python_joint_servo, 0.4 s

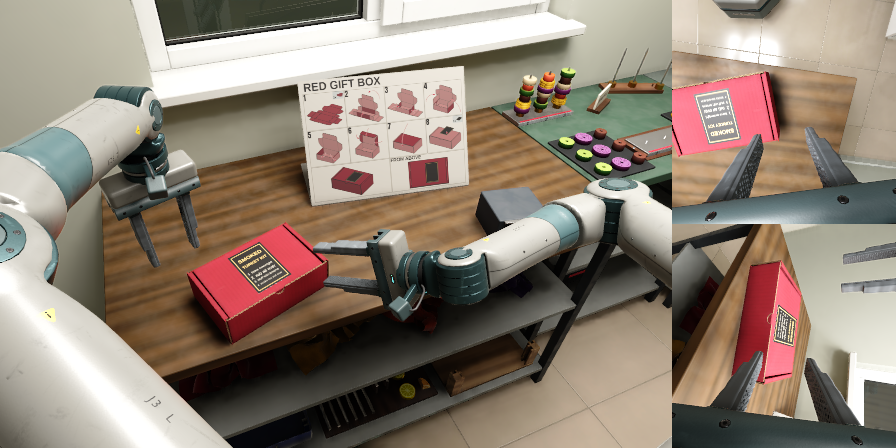R joints 71 30 -89 126 8 -67 -5, 643 39 125, 78 49 -40, 41 7 91, 60. L joints 115 29 -124 70 -63 77 41, 743 279 193, 4 0 -100, -18 98 -1, 60. Torso joints 616. Base. Camera 116 296 751, 66 -35 -67, -47 -88 0
right.servo_j([1.236, 0.523, -1.550, 2.191, 0.143, -1.161, -0.089])
right.gripper.move(0.060)
left.servo_j([2.015, 0.515, -2.166, 1.219, -1.097, 1.348, 0.723])
left.gripper.move(0.060)
torso.move(0.616)
base.move(0.000, 0.000, 0.000)

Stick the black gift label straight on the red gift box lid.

right.servo_j([1.238, 0.523, -1.550, 2.191, 0.148, -1.165, -0.091])
left.servo_j([2.018, 0.527, -2.168, 1.212, -1.102, 1.357, 0.705])
